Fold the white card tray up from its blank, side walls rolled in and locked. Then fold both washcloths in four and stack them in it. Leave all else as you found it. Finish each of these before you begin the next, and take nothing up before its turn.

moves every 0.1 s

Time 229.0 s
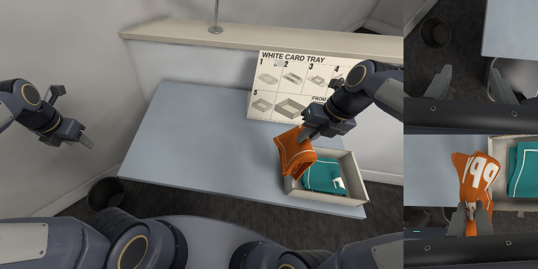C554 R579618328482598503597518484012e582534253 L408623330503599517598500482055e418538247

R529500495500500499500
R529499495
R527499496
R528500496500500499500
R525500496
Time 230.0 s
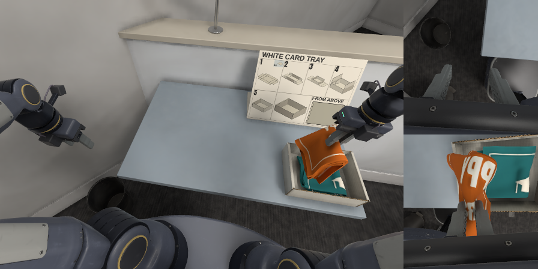C554 R598618326484599503597516484012e584534254 L408623330503599517598500482055e418538247

hold
hold
hold
R499500499
hold
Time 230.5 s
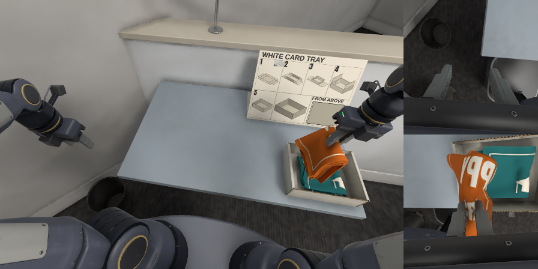C554 R598618326484599503597516484012e584534254 L408623330503599517598500482055e418538247

hold
hold
hold
hold
hold
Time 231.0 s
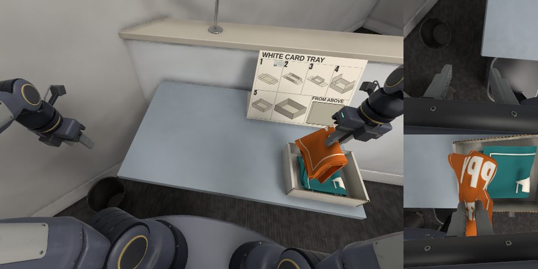C554 R597618326484599503597516484012e584534254 L408623330503599517598500482055e418538247

hold
hold
hold
hold
hold
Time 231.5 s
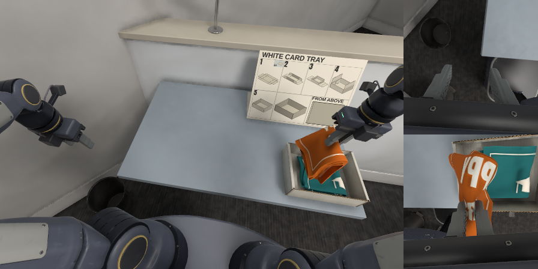C554 R598618326484599503597516484012e584534253 L408623330503599517598500482055e418538247

hold
hold
hold
hold
hold
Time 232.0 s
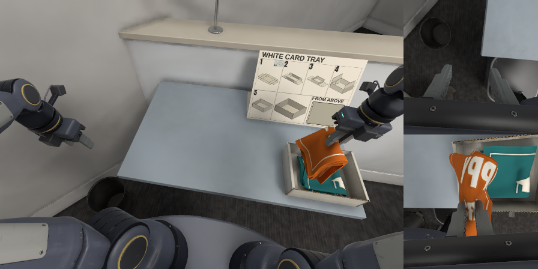C554 R598618326484599503597516484012e584534253 L408623330503599517598500482055e418538247

hold
hold
hold
hold
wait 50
R501509499500500501500
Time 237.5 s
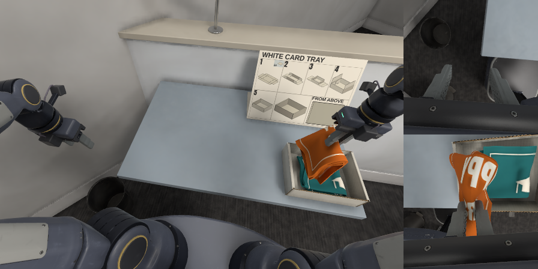C554 R598619326484599503597516484012e584534254 L408623330503599517598500482055e418538247

R501519499500500502500
R501523500501500502500
R502521500501500502500
R503519499501500502500
R504518499501500502500
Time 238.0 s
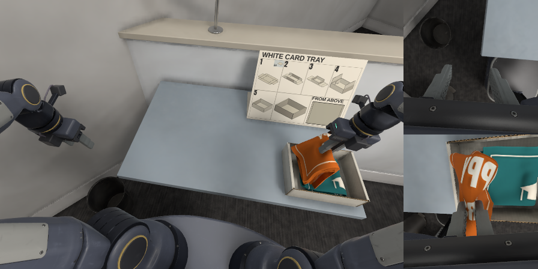C554 R599630326480598504597520484012e585536258 L408623330503599517598500482055e418538247

R507516498500500503500
R511514497500500504500
R515514496501500503500
R518514496501500503500
R519515495501500503500
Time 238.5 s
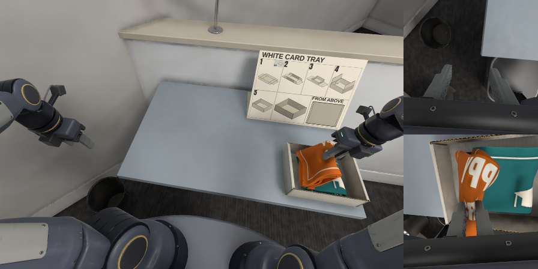C554 R606639325474597505595526484012e589539264 L408623330503599517598500482055e418538247

R520517496
R520518496501500501500
R520519496
R519519495
R520520495e508511515
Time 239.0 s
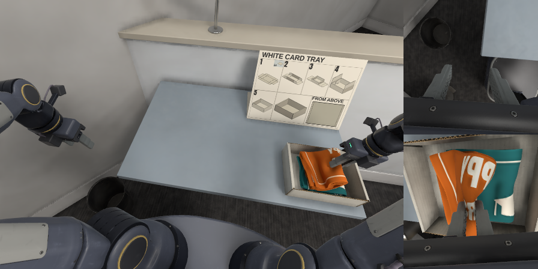C554 R617649322473596505595527484012e595544270 L408623330503599517598500482055e418538247

R519519496500500499500e508511514
R515518497
R513516497500500499500
R510513497500500498500
R508511497
